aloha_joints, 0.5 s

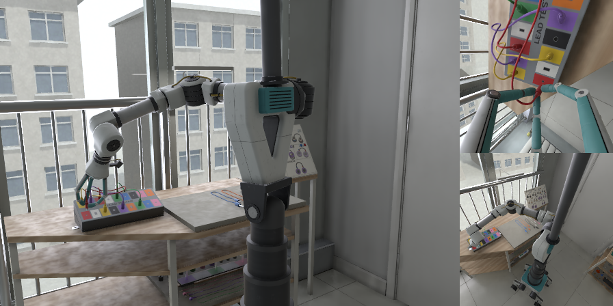R joints 99 -9 -114 67 -109 60 116, 648 218 110, 54 6 -84, -74 50 -45, 8, tips 0 -7 199, 15 8 200, -6 4 199. Torso joints 346. Base. Camera -628 870 533, 65 -74 -18, -75 -66 -1
[1.726, -0.155, -1.985, 1.170, -1.900, 1.054, 2.029, 0.04, 0.000, -0.007, 0.199, 0.015, 0.008, 0.200, -0.006, 0.004, 0.199, 0.346, 0.000, 0.000, 0.000]

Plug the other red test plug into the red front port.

[1.706, -0.153, -2.018, 1.192, -1.986, 1.010, 2.106, 0.00, 0.000, 0.003, 0.195, 0.000, -0.001, 0.194, 0.007, -0.004, 0.193, 0.346, 0.000, 0.000, 0.000]
